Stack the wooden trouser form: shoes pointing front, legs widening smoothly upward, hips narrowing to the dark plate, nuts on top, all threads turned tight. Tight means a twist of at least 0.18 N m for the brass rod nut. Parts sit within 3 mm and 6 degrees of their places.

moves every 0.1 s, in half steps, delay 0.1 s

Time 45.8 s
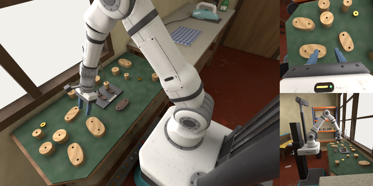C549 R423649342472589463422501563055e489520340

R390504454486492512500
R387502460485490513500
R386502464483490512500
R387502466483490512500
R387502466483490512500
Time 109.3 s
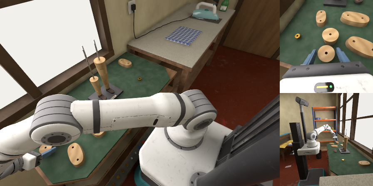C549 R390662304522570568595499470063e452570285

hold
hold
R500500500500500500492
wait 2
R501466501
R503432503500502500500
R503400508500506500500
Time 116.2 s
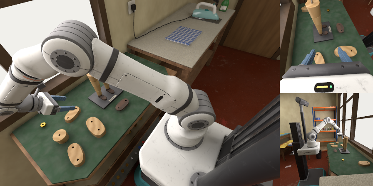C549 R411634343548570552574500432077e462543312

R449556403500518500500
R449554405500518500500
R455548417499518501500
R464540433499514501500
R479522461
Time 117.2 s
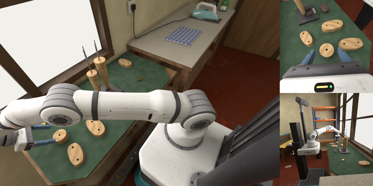C549 R396650314558570542559500419077e448575300

R523552519
R529562522
R525552518500498500477
R515534511
R507516504
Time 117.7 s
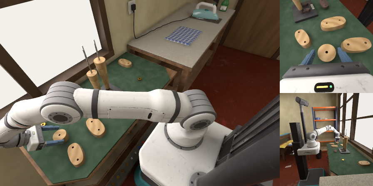C549 R400661318558570542559500419077e448575302

R501504501
hold
hold
R500500500500500500492
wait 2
R501468501
R504434507
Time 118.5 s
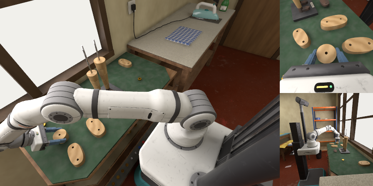C549 R401663319558570542559500420061e448575302

R510404518
R521402530
R527400544
R533402553
R533400556
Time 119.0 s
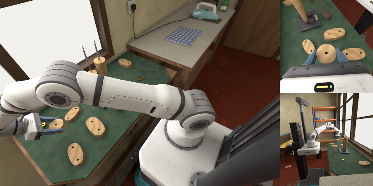C549 R405643324557570542560500420061e453558305

R534402554
R534402554
R534402554
R533402556
R531402554
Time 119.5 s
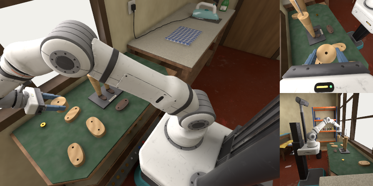C549 R413618338557570542559499420061e465539312

R533404556
R533404556
R536406558
R535408563
R536412567
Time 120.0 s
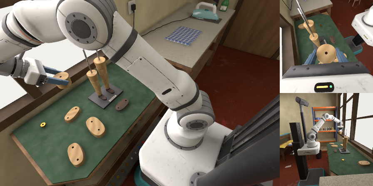C549 R421594352557570542559499420061e476526318

R535416571
R538422577
R537428584
R537438587
R534450587
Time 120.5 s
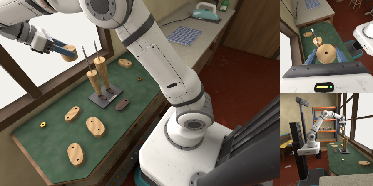C549 R430574370558570542559499419061e486519325

R529476571
R520498552501500501500
R511508527
hold
hold
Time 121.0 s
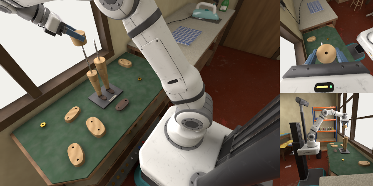C549 R437568386557571542559500419061e490517331

hold
hold
R500510500
R499520499
R499530499
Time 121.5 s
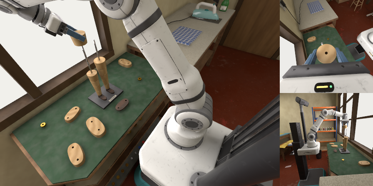C549 R437569386557571542559500419061e490517331

R499536499
R500552500
R500572500
R500592500
R500602500
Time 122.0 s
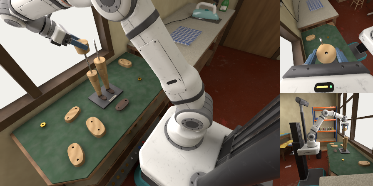C549 R437581386557570542559500419061e489518331

R500606500
R500602500
R500586500
R499564499
R499538499
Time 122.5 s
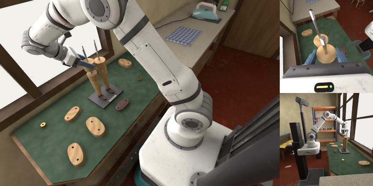C549 R437606386558570542559500419061e482524333

R500518500500500500515
R500506500
hold
hold
hold
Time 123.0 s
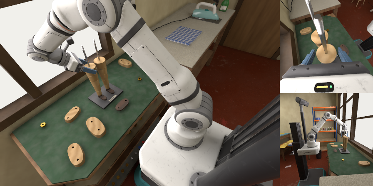C549 R437611386557570542559500419076e480526334

hold
R477486481
R452476461500504500512
R437482438500516500500
R445504427500530500500
R466534422499546499500
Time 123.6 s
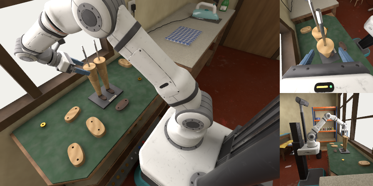C549 R429608379559570540556500417087e476529332

R486558421500558497500
R503574426501566496500
R512580432500568494500
R520582434500568494500
R522584438498566493500
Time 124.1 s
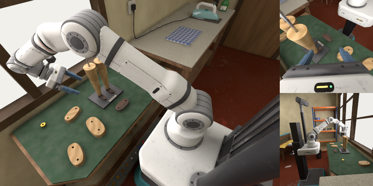C549 R425622360573568508511500401088e465543333

R523584437498566493500
R523584437498566493500
R522582438497566494500
R522580441497564494500
R518568448496556496500
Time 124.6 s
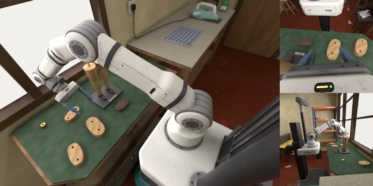C549 R431643344569564466456500410088e462550340

R516554460497544497500
R508530477499526499500
hold
hold
R500500500499500501500
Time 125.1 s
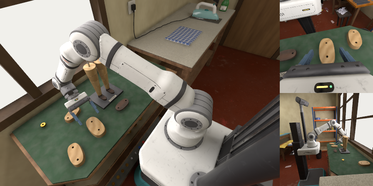C549 R434654336557561445430501429088e462552344

hold
hold
R512524490
R522550479
R526562475
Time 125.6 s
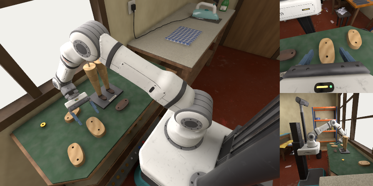C549 R434655336556561444430500429088e462553344

R522552479500500500476
R515534487
R507516493
hold
R500500500
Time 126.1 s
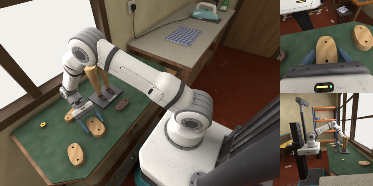C549 R439666331557561444430500429074e459557343

hold
hold
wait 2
R501464501
R503428503
R509396503
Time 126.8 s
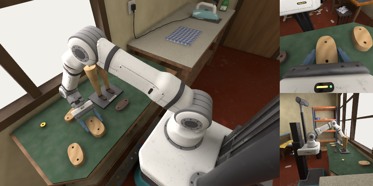C549 R439662331557561444430500429072e460556343

R514388502
R516380504
R520378505
R521378506499502499500
R523380508499506499500
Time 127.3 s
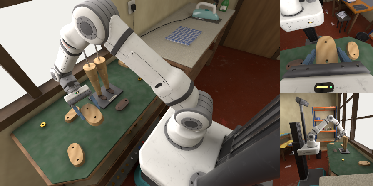C549 R443634332556561445430500429072e472536340

R522380512499512499500
R523380516500518500500
R522382523500526500500
R522386529499534499500
R520390538499546499500
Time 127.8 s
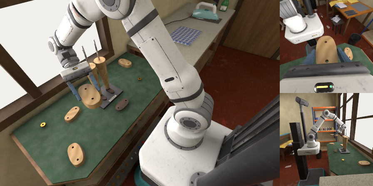C549 R448604336547562437420500441072e489520338

R519394547499556499500
R512402563500566500500
R501414578500568500500
R486430594500570500500
R477442604499568499500
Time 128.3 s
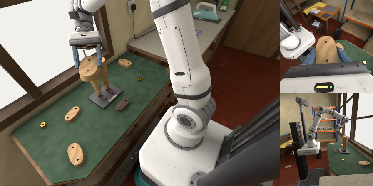C549 R450580351509561422401500489072e509510340

R471454613500564500500
R466462616500562500500
R463472616500560500500
R463482610500556500500
R469502589500544500500
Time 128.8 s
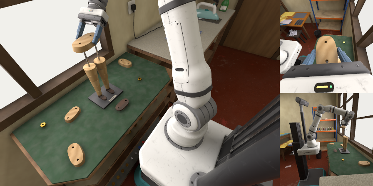C549 R443570380467561428409501542072e516510349

R477518560501530501500
R487520529501514501500
hold
R500502500500500500500
hold
